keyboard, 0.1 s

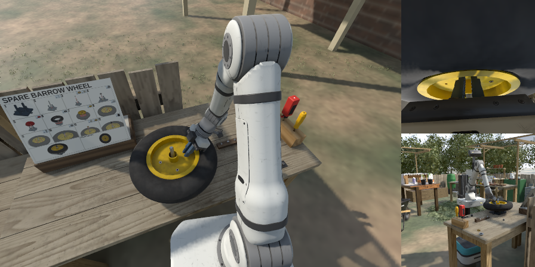R -62 633 440, -55 81 -22, 38 0 -93, 11. Base. Head -7 49. Camera 757, 0 75 66, 100 0 0

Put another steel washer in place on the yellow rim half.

> z15
